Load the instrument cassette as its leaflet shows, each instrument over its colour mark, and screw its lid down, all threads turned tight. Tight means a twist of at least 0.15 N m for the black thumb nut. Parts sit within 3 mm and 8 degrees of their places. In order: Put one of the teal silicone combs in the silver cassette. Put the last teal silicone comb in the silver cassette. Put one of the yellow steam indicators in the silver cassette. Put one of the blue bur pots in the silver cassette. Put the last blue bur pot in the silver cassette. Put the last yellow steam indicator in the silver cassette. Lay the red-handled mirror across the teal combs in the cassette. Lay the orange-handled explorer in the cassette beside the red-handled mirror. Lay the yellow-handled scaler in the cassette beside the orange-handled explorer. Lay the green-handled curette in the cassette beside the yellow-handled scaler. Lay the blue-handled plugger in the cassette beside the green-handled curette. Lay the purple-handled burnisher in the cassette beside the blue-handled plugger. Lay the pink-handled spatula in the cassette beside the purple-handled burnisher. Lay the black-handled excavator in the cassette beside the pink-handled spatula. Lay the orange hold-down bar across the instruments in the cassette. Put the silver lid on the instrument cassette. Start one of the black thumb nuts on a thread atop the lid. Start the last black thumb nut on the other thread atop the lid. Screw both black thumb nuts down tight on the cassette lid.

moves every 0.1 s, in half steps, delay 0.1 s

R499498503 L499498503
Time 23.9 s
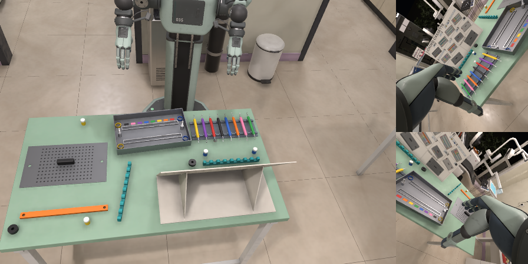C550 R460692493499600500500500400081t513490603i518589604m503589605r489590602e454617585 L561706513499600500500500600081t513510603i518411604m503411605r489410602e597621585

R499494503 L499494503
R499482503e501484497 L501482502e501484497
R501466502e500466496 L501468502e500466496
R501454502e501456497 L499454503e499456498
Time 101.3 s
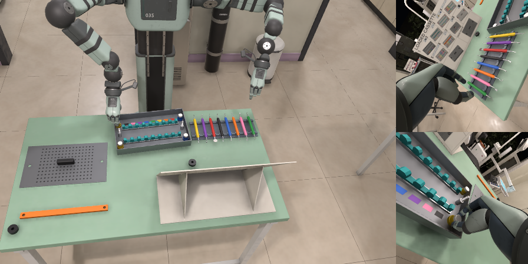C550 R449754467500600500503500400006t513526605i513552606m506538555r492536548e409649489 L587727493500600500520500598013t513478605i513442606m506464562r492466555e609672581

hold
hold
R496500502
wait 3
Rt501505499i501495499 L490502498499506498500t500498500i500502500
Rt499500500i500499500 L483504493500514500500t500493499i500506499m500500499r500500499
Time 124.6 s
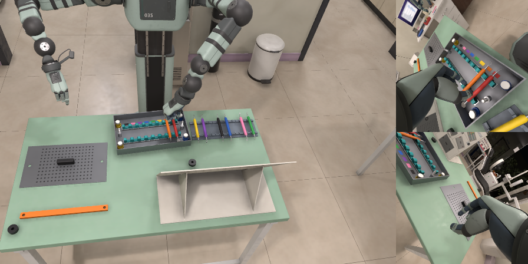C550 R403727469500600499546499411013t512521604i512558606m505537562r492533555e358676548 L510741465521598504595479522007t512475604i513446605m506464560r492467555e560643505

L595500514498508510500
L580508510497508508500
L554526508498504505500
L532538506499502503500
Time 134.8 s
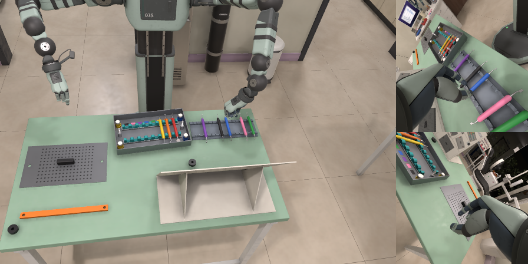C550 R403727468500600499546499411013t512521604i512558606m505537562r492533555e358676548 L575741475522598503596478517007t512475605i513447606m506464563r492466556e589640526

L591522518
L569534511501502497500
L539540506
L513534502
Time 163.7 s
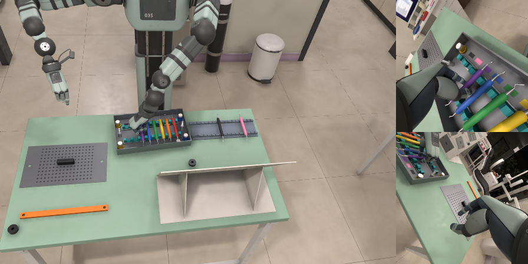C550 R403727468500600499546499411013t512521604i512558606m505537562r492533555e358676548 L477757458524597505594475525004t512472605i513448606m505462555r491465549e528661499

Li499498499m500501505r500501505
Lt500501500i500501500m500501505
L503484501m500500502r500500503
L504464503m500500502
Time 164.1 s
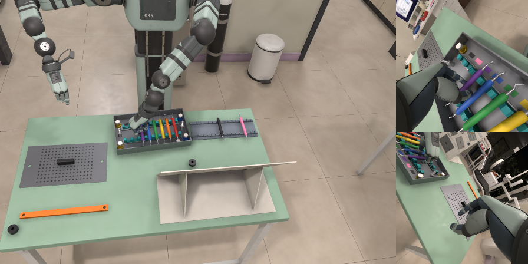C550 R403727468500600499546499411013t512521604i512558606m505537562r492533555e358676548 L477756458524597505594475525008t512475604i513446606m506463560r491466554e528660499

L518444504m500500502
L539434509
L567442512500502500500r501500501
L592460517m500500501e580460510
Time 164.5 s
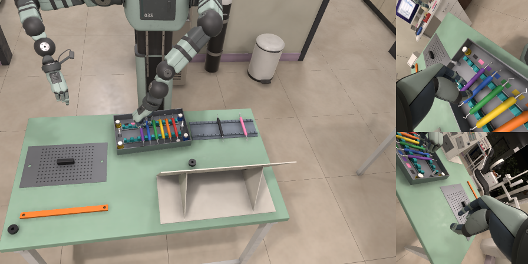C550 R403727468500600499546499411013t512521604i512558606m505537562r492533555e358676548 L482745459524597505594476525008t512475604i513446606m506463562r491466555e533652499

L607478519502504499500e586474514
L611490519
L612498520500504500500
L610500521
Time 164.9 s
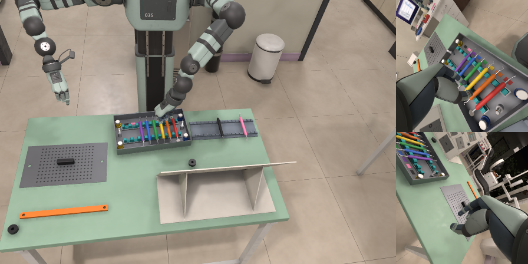C550 R403727468500600499546499411013t512521604i512558606m505537562r492533555e358676548 L504741462524597505594475523008t512475604i513446606m506463562r492466556e552645502

L609498520502502499500
L609498520502504499500
L611498519e566496536
L611498519500502500500
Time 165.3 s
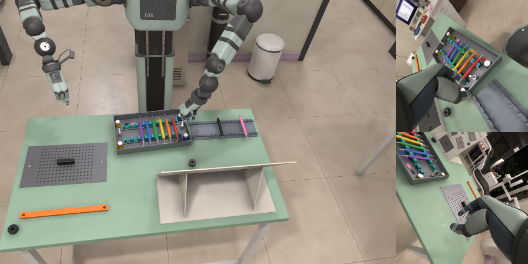C550 R403727468500600499546499411013t512521604i512558606m505537562r492533555e358676549 L527741466524597504595475520008t512475604i513446606m506463562r492466556e567641509

L612498520500502500500
L612498520500504500500
L609498520502504499500
L609498520502504499500
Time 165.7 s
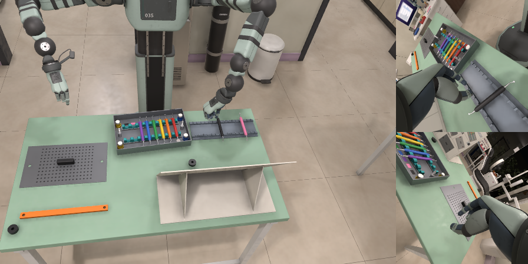C550 R403727468500600499546499411013t512521604i512558606m505537562r492533555e358676548 L551741470524597504595476518008t512475604i513446606m506463562r492466556e580640518

L611500519
L611504519500502500500
L600516518500502500500e525520518
L585528516500502500500e520532508
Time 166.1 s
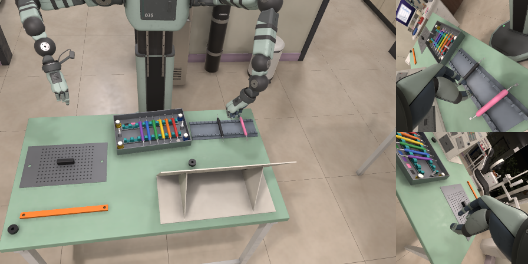C550 R403727468500600499546499411013t512521604i512558606m505537562r492533555e358676548 L574741474524597504596476516008t512475604i513446606m506463562r492466556e587640524

L557538511e510536497
L528538506e502532490
L508528503e497522490
L501514502e495512491
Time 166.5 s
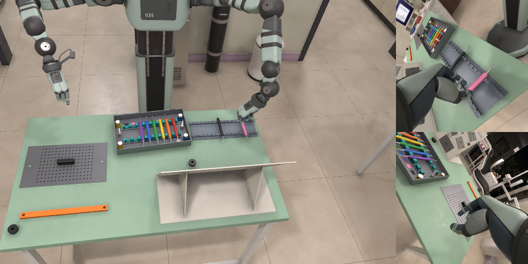C550 R403727468500600499546499411013t512521604i512558606m505537562r492533555e358676548 L585750476524597504596476515008t512475604i513446606m506463562r492466556e590647525

Le498506496
L498500501
hold
hold
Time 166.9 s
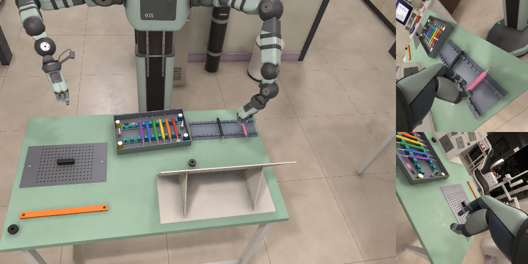C550 R403727469500600499546499411013t512521604i512558606m505537562r492533555e358676548 L585750476524597504596476516008t512475604i513446606m506463562r492466556e590648524

L499498503500502500500
hold
L499502503t501501500i500499500
L500510500
L499520498t500501500
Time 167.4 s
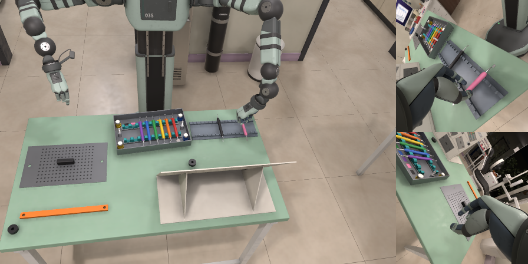C550 R403727468500600499546499411013t512521604i512558606m505537562r492533555e358676548 L585751476524597504596476515008t512475604i513446606m506463562r492466556e590648524

L498524501
L499522503
L501516502
L501510502
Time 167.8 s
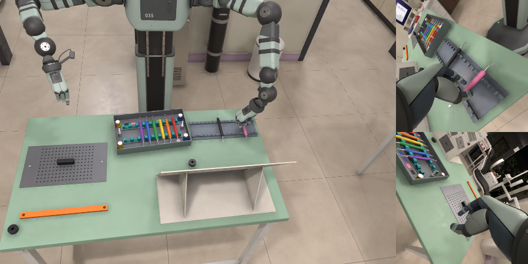C550 R403727468500600499546499411013t512521604i512558606m505537562r492533555e358676548 L584756476524597504596476515009t512476604i513446606m506463562r492466556e589652522

hold
hold
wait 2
Lt500498500i500504500
Lt500495500i500506500
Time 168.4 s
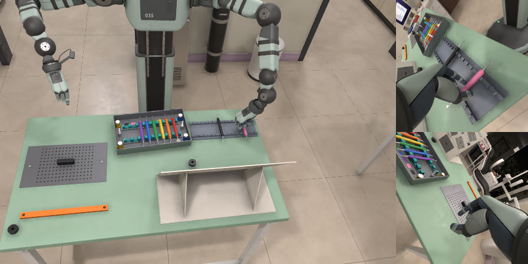C550 R403727468500600499546499411013t512521604i512558606m505537562r492533555e358676548 L584757476524597504596476515009t512476604i513446606m506463562r492466556e589653522

Li501506500
Lt500496500i501507500
Lt500499500i500504500
Lt501496499i501506498m500500499r500500499
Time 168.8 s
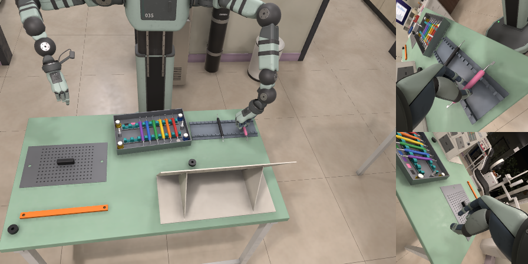C550 R403727468500600499546499411013t512521604i512558606m505537562r492533555e358676548 L584757475524597504596476515003t512473605i513451607m506463562r492466556e589653522

Lt501493497i502508496m500500497r500500497
Li501507497
L501498502t500490497i501509497m500500497
L501490502t500491498m500500497r499500498
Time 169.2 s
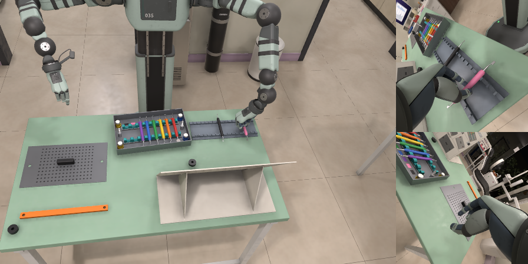C550 R403727468500600499546499411013t512521604i512558606m505537562r492533555e358676548 L584757475524597504596476515002t513472604i514452605m506463560r492466553e589653522

L501480502r499500498
L500468504m500500497r500500498
L500458504
L501452502t501492498m500500498r500500498
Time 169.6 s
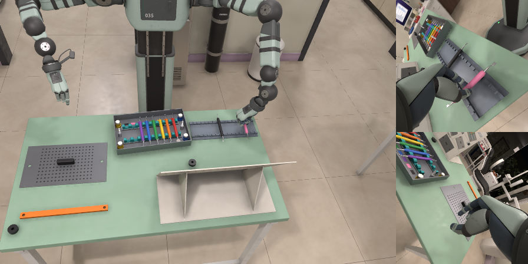C550 R403727468500600499546499411013t512521604i512558606m505537562r492533555e358676548 L584752476524597504596476515002t512472604i513452606m506463556r492466551e589650523

L501450502
L501456502
L499468503m500500499r500499499
L501482502
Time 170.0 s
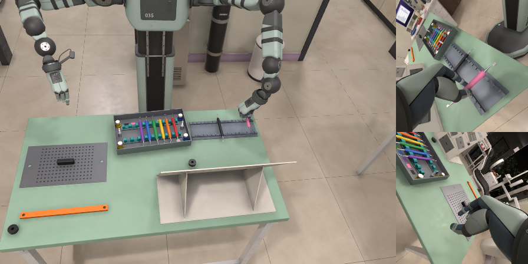C550 R403727468500600499546499411013t512521604i512558606m505537562r492533555e358676548 L584742476524597504596476515002t512472604i513453606m506463555r491466549e590643526

hold
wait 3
L499500503
hold
hold
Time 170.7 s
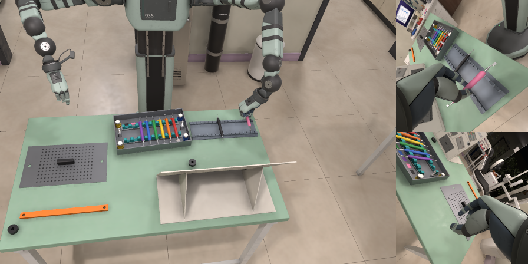C550 R403727468500600499546499411013t512521604i512558606m505537562r492533555e358676548 L584741476524597504596476515002t512472604i513453606m506463555r491465549e590641526

L499498503
B501496504
B504487512
B507475522
L492498497499500498500 B511463531
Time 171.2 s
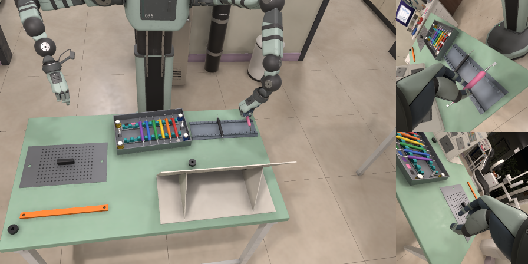C550 R403726467499600499547499412013t512521604i512558606m505537562r492533555e357676546 L585741477523597504596476516002t512472604i513453606m506463555r491465549e588641527

Lt502491498i501508498 B514454540
B517447546
L498498501 B518443550
B519441552
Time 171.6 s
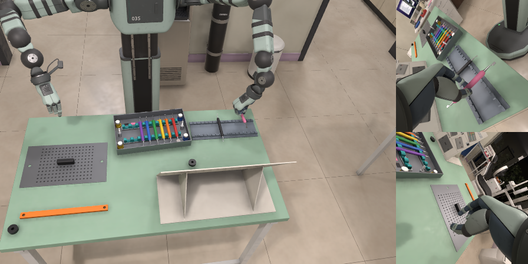C550 R398727450500600499557499418013t512521604i512558606m505537562r492533555e344676524 L577741480524597506593475527002t513472605i513452606m506463554r491465549e576641531

B519443551
B517447547
B515452542
B512460535
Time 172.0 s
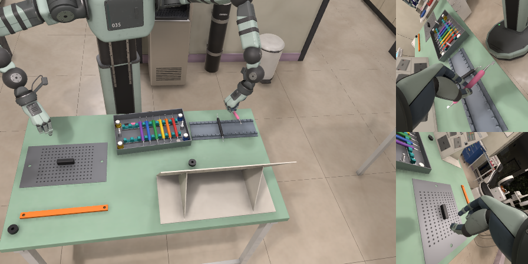C550 R396727427500600499569499427013t512521604i512558606m505537562r492533555e332676492 L569741484522597510588475540002t513471605i513452606m506463554r491465549e560641534

B509470526
B505483516
hold
hold
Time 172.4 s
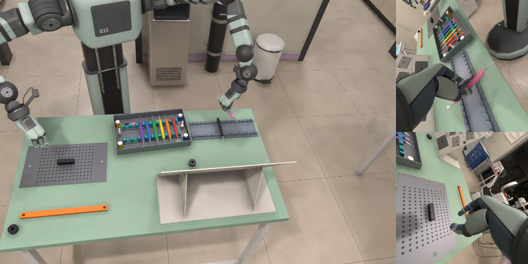C550 R397727414500600499574499433013t512521604i512558606m505537562r492533555e327676474 L564741485522597512584475548002t513471605i513452606m506463554r491465549e552641536

hold
hold
hold
hold
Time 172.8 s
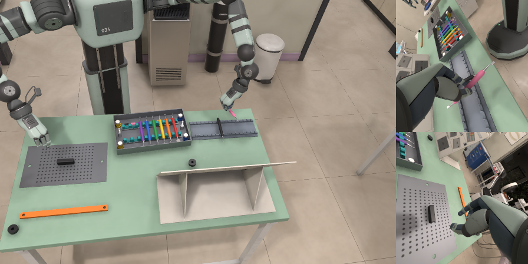C550 R398726416500600499574499433013t512521604i512558606m505537562r492533555e327676475 L565741486521597512584476548002t513471605i513452606m506463554r491465549e552641536

hold
hold
hold
hold
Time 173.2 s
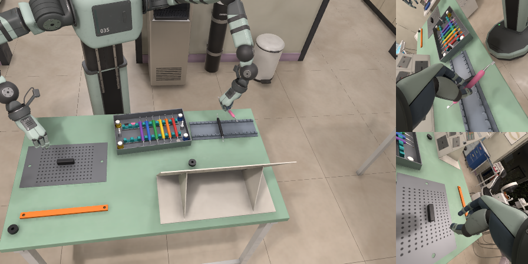C550 R397727415500600499574499433013t512521604i512558606m505537562r492533555e327676474 L564741486522597512584475548002t513471605i513452606m506463554r491465549e552641535

L480498497500502500500
L460498489500504500500
L439498482500504500500
L422498480500506500500
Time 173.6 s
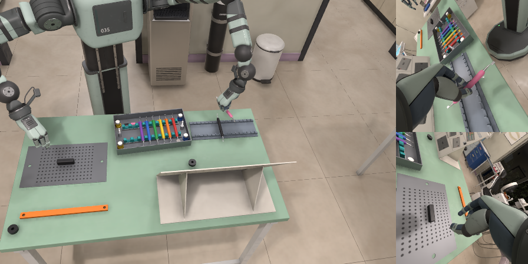C550 R397727415500600499574499433013t512521604i512558606m505537562r492533555e327676474 L561741485522597511585476546002t513471605i513452606m506463554r491465549e551640535

L409498477500508500500
L401500475500508500500
L400500473498508501500
L400500473498508501500e481500465
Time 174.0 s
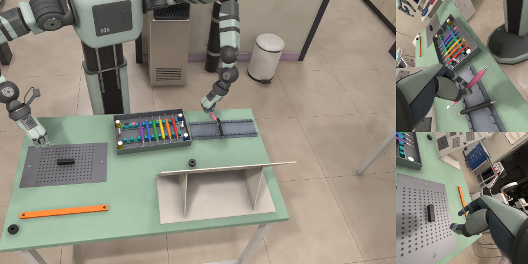C550 R397727415500600499574499433013t512521604i512558606m505537562r492533555e327676474 L542741479523597511587475542002t513471605i513452606m506463554r491465549e548637529

L398500474500508500500e479504459
L399500476501508502500
L401498475499508503500
L400498473498510501500i502510497
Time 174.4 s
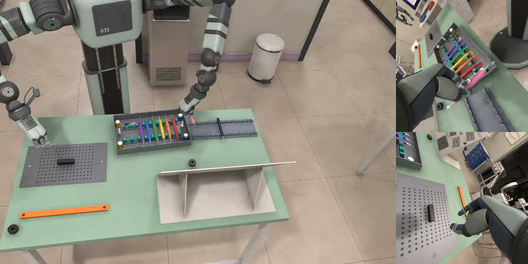C550 R397727415500600499574499433013t512521604i512558606m505537562r492533555e327676474 L521741473523597509590475537002t513471605i513452606m506463554r491465549e543637521

L400498473500510500500
L401500475500508500500
L401500475500508500500
L401500475498508501500e449514450
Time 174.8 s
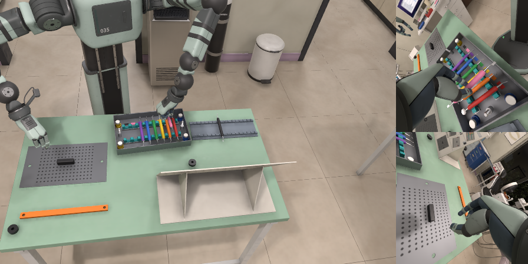C550 R397727415500600499574499433013t512521604i512558606m505537562r492533555e327676474 L499741466523597508592475531002t513472605i514452606m506463554r491465549e534637510

L403502474498508501500e447522451
L406508475501508502500
L419522479500506500500
L435534484498506501500
